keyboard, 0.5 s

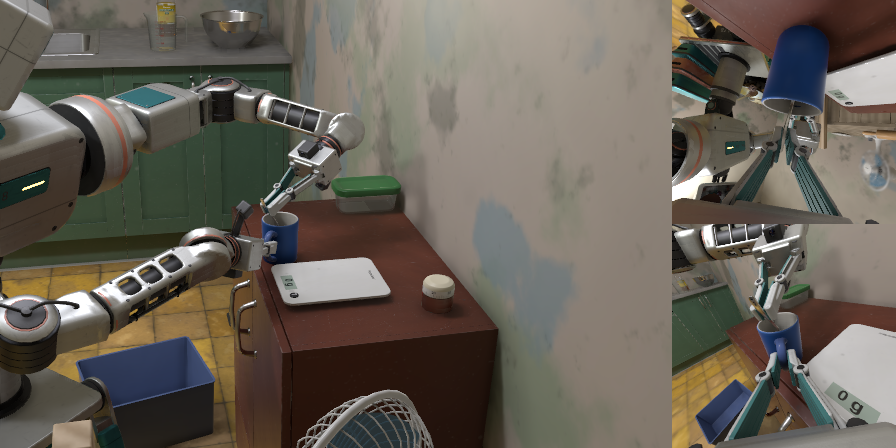R -121 734 1507, 34 35 87, 93 0 -36, 13. L -113 661 1554, -59 42 -69, 76 0 -65, 7. Camera 796, 1 41 91, 100 -4 0

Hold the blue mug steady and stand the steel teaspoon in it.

R> x13 L> f13 x7
